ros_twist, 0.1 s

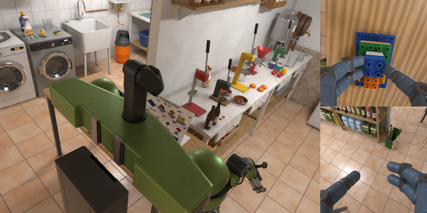R 576 -305 389, 40 -59 -70, -84 -54 -2, 43, tips 0 -30 145, 12 30 146, -12 30 146. L 486 714 93, -1 2 -100, 100 9 -1, 25, tips 0 21 144, 12 -21 146, -12 -21 146. Base. Camera -315 -373 1259, 63 52 -58, 70 -71 12

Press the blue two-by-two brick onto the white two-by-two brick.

right_twist: {linear: {x: 0.000, y: 0.000, z: 0.000}, angular: {x: 0.00, y: 0.00, z: 0.00}}
right_gripper: {position: 0.043}
right_thumb: {thumb_x: 0.000, thumb_y: 0.000, thumb_z: 0.000}
right_index: {index_x: 0.000, index_y: 0.000, index_z: 0.000}
right_middle: {middle_x: 0.000, middle_y: 0.000, middle_z: 0.000}
left_twist: {linear: {x: 0.002, y: -0.003, z: 0.016}, angular: {x: 0.00, y: 0.00, z: 0.00}}
left_gripper: {position: 0.026}
left_thumb: {thumb_x: 0.000, thumb_y: 0.058, thumb_z: 0.016}
left_index: {index_x: 0.000, index_y: -0.046, index_z: 0.010}
left_middle: {middle_x: 0.000, middle_y: -0.046, middle_z: 0.010}
cmd_vel: {linear: {x: 0.000, y: 0.000}, angular: {z: 0.00}}
